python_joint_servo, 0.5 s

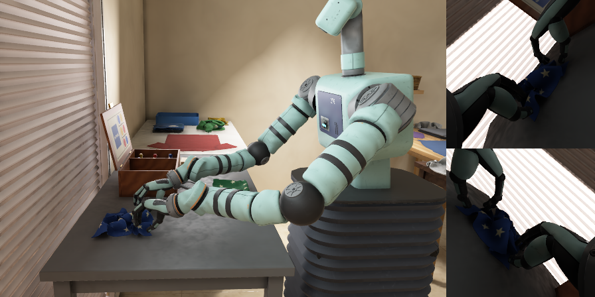R joints 45 12 -30 68 9 -36 41, 667 -31 27, 45 16 -88, 83 30 47, 22, tips 13 22 105, 18 57 106, 3 57 105. L joints 51 34 -56 78 7 -35 74, 651 88 28, 45 -16 -88, -83 30 -47, 22, tips 13 -22 104, 18 -57 105, 4 -57 106. Torso joints 217. Base. Camera 520 1014 478, -9 -97 -24, -100 8 3
right.servo_j([0.790, 0.207, -0.531, 1.183, 0.157, -0.626, 0.708])
right.gripper.move(0.022)
right.move_thumb(0.013, 0.022, 0.105)
right.move_index(0.018, 0.057, 0.106)
right.move_middle(0.003, 0.057, 0.105)
left.servo_j([0.898, 0.587, -0.972, 1.358, 0.116, -0.618, 1.289])
left.gripper.move(0.022)
left.move_thumb(0.013, -0.022, 0.104)
left.move_index(0.018, -0.057, 0.105)
left.move_middle(0.004, -0.057, 0.106)
torso.move(0.217)
base.move(0.000, 0.000, 0.000)

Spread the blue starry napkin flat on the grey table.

right.servo_j([0.790, 0.201, -0.530, 1.164, 0.144, -0.608, 0.708])
right.move_thumb(0.012, 0.022, 0.105)
left.servo_j([0.900, 0.578, -0.976, 1.339, 0.112, -0.612, 1.284])
left.move_middle(0.004, -0.056, 0.106)
